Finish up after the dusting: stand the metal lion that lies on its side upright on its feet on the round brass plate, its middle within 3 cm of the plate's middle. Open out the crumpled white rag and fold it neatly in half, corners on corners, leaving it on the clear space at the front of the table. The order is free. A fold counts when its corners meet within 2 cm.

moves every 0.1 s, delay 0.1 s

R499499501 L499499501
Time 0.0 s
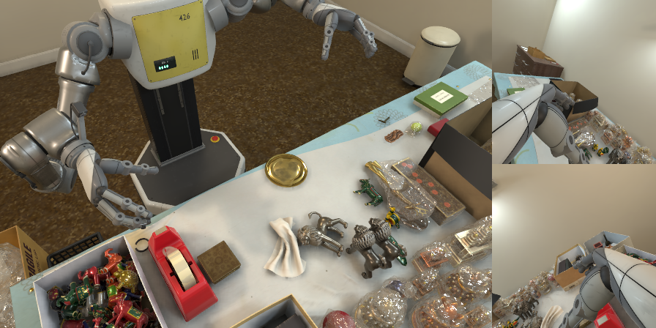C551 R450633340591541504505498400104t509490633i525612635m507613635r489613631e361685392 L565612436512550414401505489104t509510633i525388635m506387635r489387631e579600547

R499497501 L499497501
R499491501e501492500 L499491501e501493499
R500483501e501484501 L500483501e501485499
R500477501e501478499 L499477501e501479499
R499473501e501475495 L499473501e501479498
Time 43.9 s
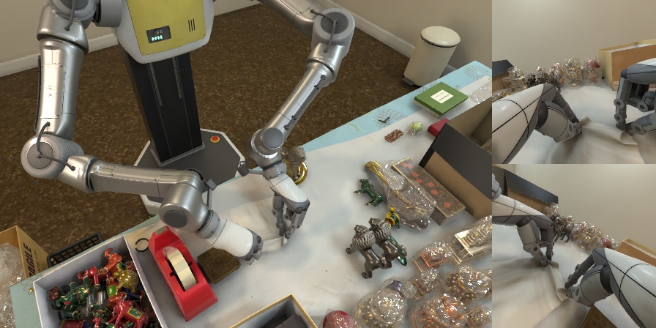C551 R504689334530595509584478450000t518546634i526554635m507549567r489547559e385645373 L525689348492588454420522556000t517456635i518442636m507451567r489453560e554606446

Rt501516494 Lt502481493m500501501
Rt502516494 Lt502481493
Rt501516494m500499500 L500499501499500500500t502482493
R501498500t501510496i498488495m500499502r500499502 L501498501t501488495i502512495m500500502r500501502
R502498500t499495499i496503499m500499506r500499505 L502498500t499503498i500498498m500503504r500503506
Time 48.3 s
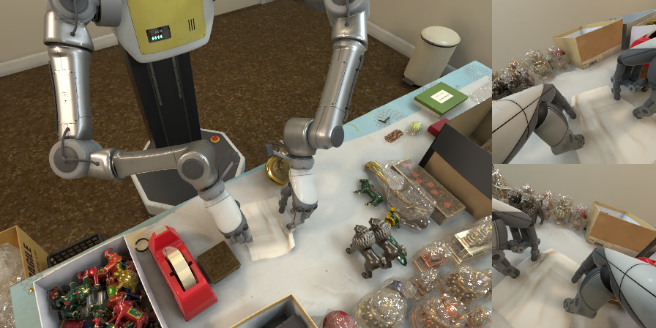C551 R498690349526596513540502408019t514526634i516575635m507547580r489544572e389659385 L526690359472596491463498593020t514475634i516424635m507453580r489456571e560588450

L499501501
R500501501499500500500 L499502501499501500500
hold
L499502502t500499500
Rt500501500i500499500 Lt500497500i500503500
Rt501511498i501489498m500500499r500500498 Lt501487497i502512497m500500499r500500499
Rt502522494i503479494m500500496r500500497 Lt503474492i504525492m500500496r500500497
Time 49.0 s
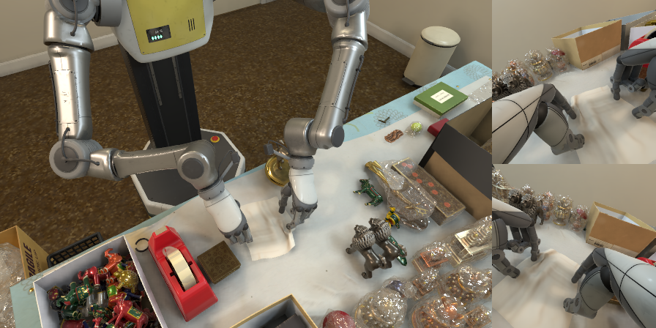C551 R498690349526596512540501408015t515528634i517573635m507547580r489544571e389659385 L526690360472596491464499593015t515472634i517428635m507453579r489456571e560589450

R500502501t503527491i504474491r500500497 Lt503467488i504530488
Rt501515496i502487496m500500497r500500497 Lt501481494i502517494m500500497r500500497
Rt498500501i499500501m500500497r500500497 Lt499494499i500505499m500500497r500500497
R499499501t498493503i498507503m500500497r500500497 L498500501t498502502i499497503m500500497r500500497
R500501501t498494502m500500497r500500497 Lt498508503i499491504m500500497r500500497
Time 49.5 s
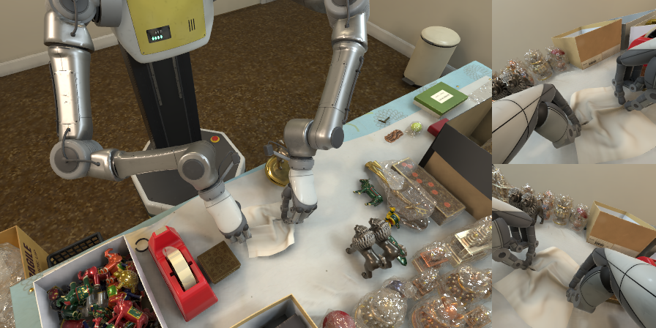C551 R498691349526596512540501408000t517542631i518560633m507547574r489544566e389660386 L526691359472596490464499593000t518456631i518443631m507452574r489456566e560589450

R500502501i499504502m500500497r500501497 L499501501t498508503i499492503m500500497r500499497
R500503501m500500499r500501499 Li499493502
L499503502m500500499
Rm500500502r500500502 Lm500500502r500500501
R500503501t499497501i499503501 Li499497501r500500502
Rt499495501i499505501m499500502r500499504 Lt498507501i499495501m500500502r500501504
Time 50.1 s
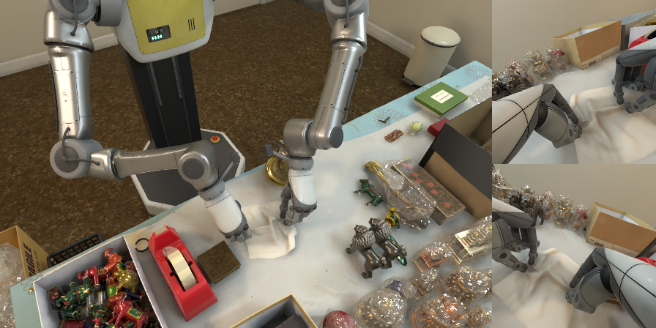C551 R499690349527596512540501408000t517539632i517562634m507547573r489545565e389660386 L526691359472595490464499593000t517459632i518437634m507452572r489455564e560589450

R499502501t499493502i499508502m499501504r500499505 Lt498509502i499494502m500500502r500501506
Rt499492502m500501504r500499505 Lt498509502i499493502m500500502r500501506
Rt499492502i499508502m500501504 L500503502t498510502i498492502m500500502
R500503500t499492501i499508501 Lt498510502i498492501m500500502
Ri499508501m500500502 Lt498510502i498492501m500500502
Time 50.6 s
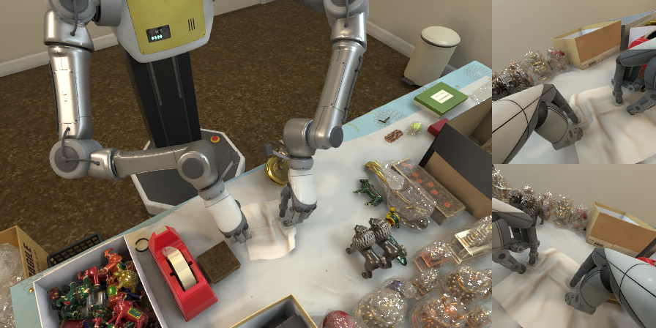C551 R499690349527596512540501408006t516535633i517566635m507548578r489543571e389659386 L526690359472595490464499593005t516464633i517434635m507453575r489457571e560589450

Rt499493502m500499501 Li499493501m500500502
Rt500501500i500499500m500499501 L500503502t500502501i500498501m500500504
Rt501515496i502485496m500499498r500500498 Lt500492498i501509498m500500502r500500498
R499503501t503527490i505472489m500500496r500500497 Lt502481494i503519494m500500498r500500497
Rt503531487i505472487r500500497 Lt502475490i504525490r500500497
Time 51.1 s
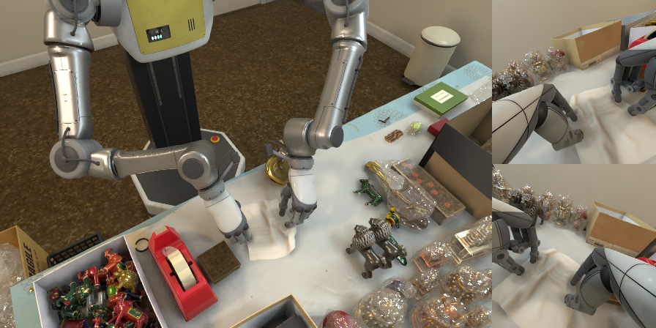C551 R498690349526596513540501408000t517540632i519560633m507547578r489543570e389660386 L526690359472596490464499593003t516463633i517436634m507453579r489457570e560589450

Rt502526488i501477487m500500497r500500497 Lt503474488i505524488m500500497r500500497
R500501501t502525488m500500497r500500497 L499500501t502477489i504521489m500500497r500500497
Rt502525488i502476487m500500497r500500497 L499501501t502477489m500500497r500500497
Rt502523489i503478489m500500497r500501497 Lt502478489m500500497r500499497
Rt502521491i503480490m500500497r500501497 Lt501481492i503519491m500500497r500499497
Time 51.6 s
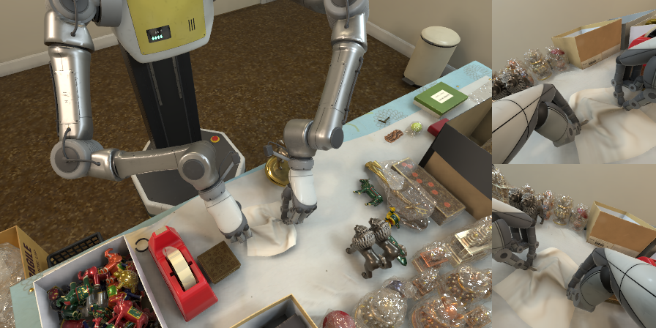C551 R499691349527596512540501408000t518544631i520557632m507548573r489543565e389660386 L526691359472596490464499593000t518453630i519443632m507453574r489457566e560589450

R500502501t501518493i502483492m500500497r500501497 L499502501t501484494i503516493m500500497r500499497
Rt501515495i503486495m500500497 Lt501487495i502514494m500500497r500499497
Rt500511496i499488495m500501497r500501498 Lt500490497i497511496m500500497
R500503500t501520491i496481491r500502499 Lt501483492i495516492m500499498r500499499
Rt502522490i501478489 L499503501t502481491i501521489r500498499
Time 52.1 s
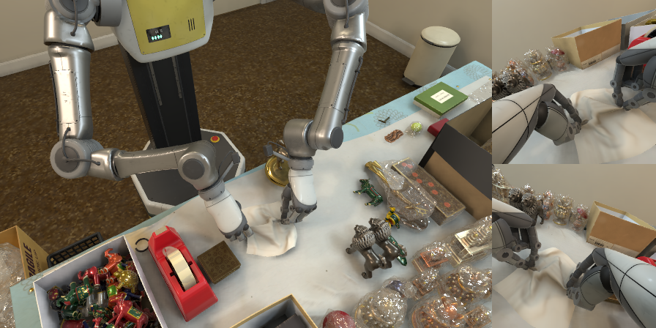C551 R499691349527596512540501408000t518545632i520557633m507548568r489545561e389660386 L526691359472595490464499593000t518453631i520443633m507452569r489455561e560589450

R499503501t503528487i504472485 L499503502t503474487i505526486
Rt503529486i505472484 Lt503473486i506527485
Rt503530485i505471483 Lt503473486
R499503501t503530484 Lt503472485i506527484
Rt503530484r500500499 Lt503472485i506528484
Rt503530484i505470483 Lt503472485
Rt503530484 Lt503472485
Rt503531484 Lt503472485
Rt503531484 Lt503472485
Rt504531484 Lt503472485
Rt504531484 Lt503472485
Rt504531484 Lt503472485
Rt504531484 Lt503472485
Rt504531484 Lt503472485
Rt504531484 Lt503472485
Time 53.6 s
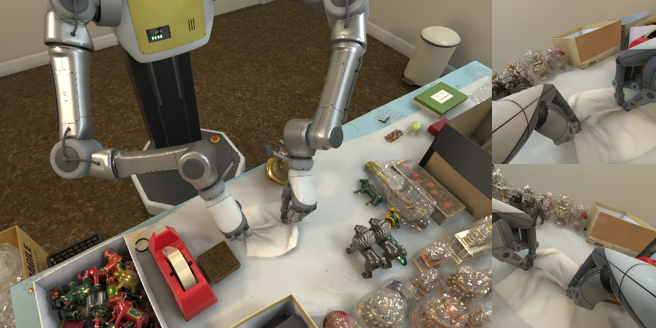C551 R499690349527596512540501408000t518545632i519558634m507549568r489547560e389660386 L526691359472595490464499593000t518453632i518443633m507452568r489453560e560590450

Rt504531484 Lt503472485
Rt504531484 Lt503472485
Rt504531484 L499502502t503473486i506527485
Rt504531484 L500501501t501482492i503519491m500500502r500501502
Rt504531484 L500500499t499501499i500501499m500500505r500503507
Rt504531484 L500499498t497514502i497488502m500503509r500502506
Rt504531484 L500498498t497516502i497485502m499502508r500503508
Rt504531484 L500498498502501500500i497484502r500501506
Rt504531484 L500499497504503501500t498509501i498489501m500500502
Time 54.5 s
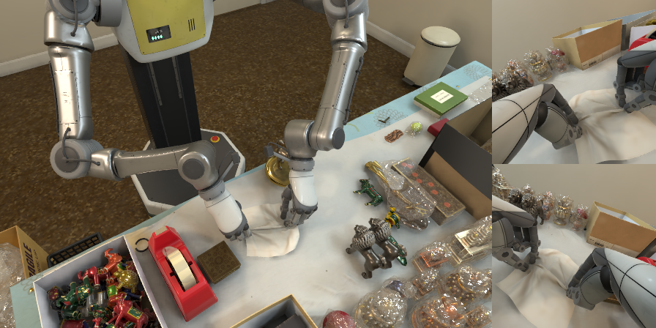C551 R499690349527596512540501408000t518545632i519557634m507549568r489547560e389660386 L526690358472596490464499593002t516463633i517435634m507454577r489456568e560589449

Rt504531484 L501500497t499503501i498492501m500499502e495500495
Rt504531484 L501501499t500500501e497501497
Rt504531484 L500503501e499505499
Rt504531484 L499504502i499497501e500507500
Rt504531484i506469482 Lt501494499i501502500r500500499e500507500
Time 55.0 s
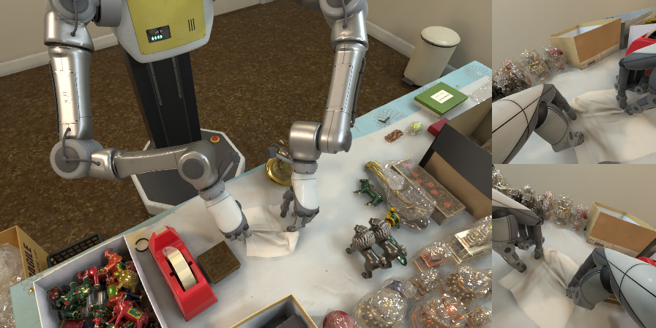C551 R499690350527596512540501408000t518545632i519558634m507549568r489547560e389660386 L527690357471596494467496594014t515470635i516427635m507453580r489457572e558588447

Rt504531484 L499504502t501489497i501508498m500500497r500500497
Rt504531484 Lt501487496i502511497
Rt504531484 Lt499505501i499501501m500500501r500500501
Rt504531484 Li498495502
Rt504531484 Li498492503
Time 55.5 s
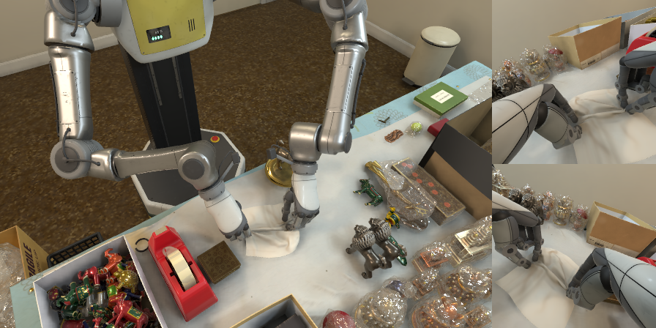C551 R499690349527596512540501408000t518544632i518557634m507549568r489547560e389660386 L527691357471596494467496594002t516463633i517436634m507453578r489457570e558588447

Rt504531484 Lt499506501i499491502m500500501
Rt504531484 Lt499505500i498491502
Rt504531484 Lt499505500i498490502
Rt504531484 Li498489502
Rt504531484 Lt500500501
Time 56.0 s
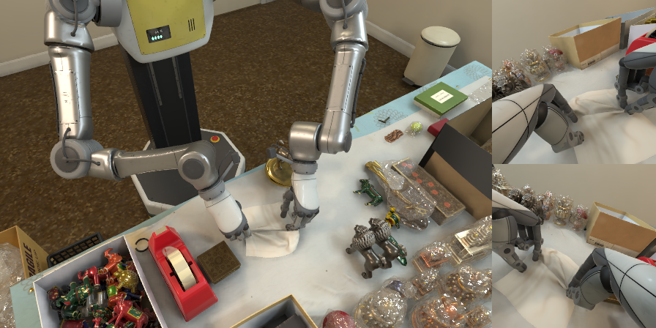C551 R499690349527596512540501408000t518544632i518557634m507549568r489547560e389660386 L527690357471596494467496594011t515471634i517434635m507453580r489457571e558588447

Rt504531484 Lt500498500i498488502
Rt504531484 Li498488502
Rt504531484 Li498488502
Rt504531484 Li498487502
Rt504531484 L499501501t500501500i498486502
Rt504531484 L499497501i498486502
Rt504531484 L499493500i499489501
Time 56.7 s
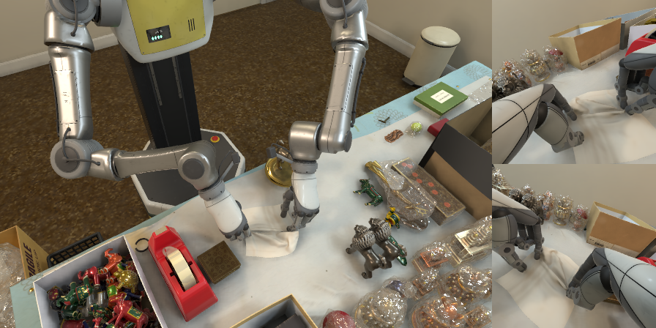C551 R499690349527596512540501408000t518544632i518557634m507549568r489547560e389660386 L527690357471596494467496594017t515470634i515422637m507453580r489457571e558588447

Rt503531484 L500491498i499496500
Rt503532484 L502492495i501506499
Rt503532484 L504496492499500499500i501510499
Rt503532484 L503498493i501509499
Rt504532484
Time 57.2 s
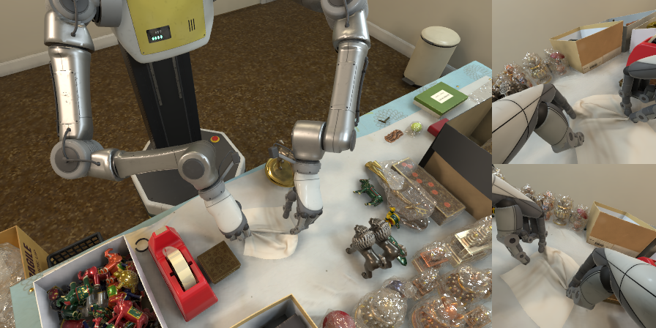C551 R499690349527596512540501408000t518544633i518557634m507549568r489547560e389660386 L528687354472596494467496594015t515471634i516425636m507453580r489457571e558588448

Rt504532483
Rt504532483
Rt504532483 Lt500501500i500499500
Rt504532483 L500498501
Rt504532483 L499495501500501500500
Rt504532483 L500494499500505500500
Rt504532483 L501495497499509500500i500501500
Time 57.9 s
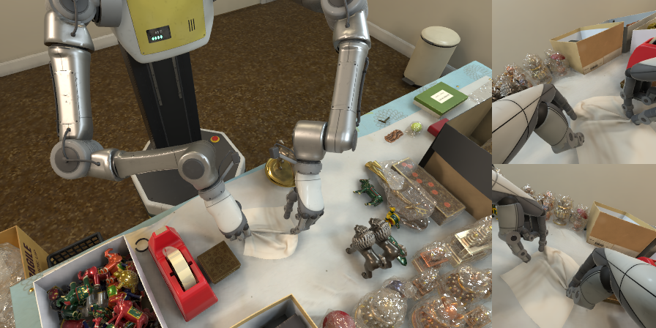C551 R499690350527596512540501408000t518545633i518558634m507549568r489547560e389660386 L528685353472596494468497595015t515472634i516427636m507453580r489457571e559590449

Rt504532483 L503500496499510501500
Rt504532483 L502504497499509501500
Rt504532483 L501508498499506500500
Rt504532483 L499510499
Rt504532483 L498510500
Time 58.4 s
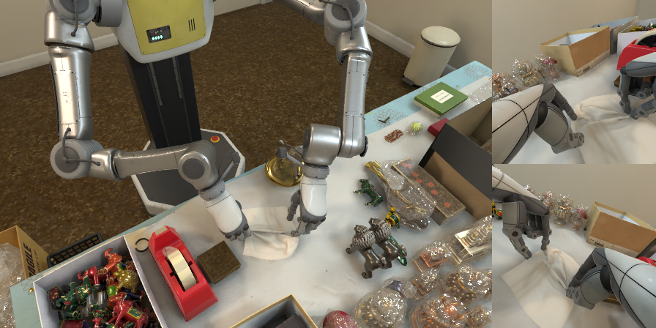C551 R499690350527596512540501408000t518545633i518558634m507549568r489547560e389660386 L529687351471596498483497598015t515472634i517428636m507453580r489457571e562601452

Rt504532483 L499508501
Rt504532483
Rt504532483
Rt504532483
Rt504532483
Rt504532483 Lt500499500
Rt504532483 L499501500
Rt504532483 L499502500i499502499
